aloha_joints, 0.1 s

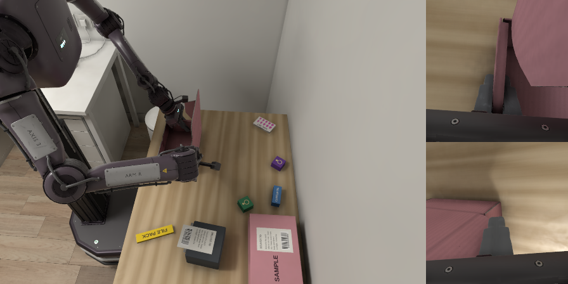R joints 21 34 -30 77 -72 -26 102, 469 -177 124, 6 42 -91, -14 -90 -42, 0. L joints 14 32 -66 84 3 -44 61, 439 108 26, 50 -7 -86, -15 -99 0, 9. Torso joints 920. Base. Camera 505 -767 1014, 3 62 -78, 100 -5 0
[0.237, 0.559, -1.155, 1.468, 0.044, -0.776, 1.059, 0.08, 0.375, 0.595, -0.517, 1.340, -1.255, -0.446, 1.779, 0.00, 0.920, 0.000, 0.000, 0.000]

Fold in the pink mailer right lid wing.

[0.240, 0.538, -1.157, 1.414, 0.036, -0.750, 1.061, 0.05, 0.280, 0.633, -0.500, 1.471, -1.234, -0.459, 1.814, 0.00, 0.919, 0.000, 0.000, 0.000]
